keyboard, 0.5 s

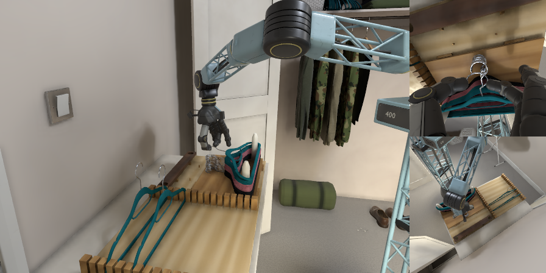R 26 404 1146, 7 99 -9, 50 5 87, 35, tips 0 -31 158, 30 97 176, 0 27 160, -30 95 176. Base. Camera 541, 0 30 96, 100 1 0

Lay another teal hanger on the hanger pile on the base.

> a3 f26 w1 i1 l2 x15
